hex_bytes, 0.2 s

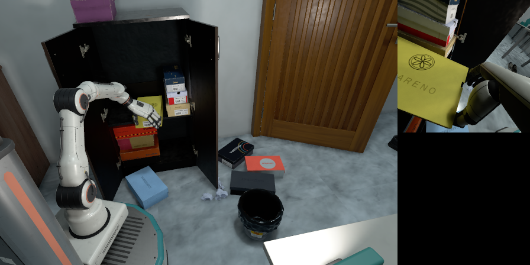R -362 782 1291, -6 98 21, 100 6 2, 108, tips 21 3 177, 30 131 178, 6 132 178, -18 133 173, -39 134 152. Base. Camera 1315, -3 56 83, 100 5 0

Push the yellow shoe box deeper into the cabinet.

8C283E82880B7F37C930F800800800800800800800800800800800800800800800800800800
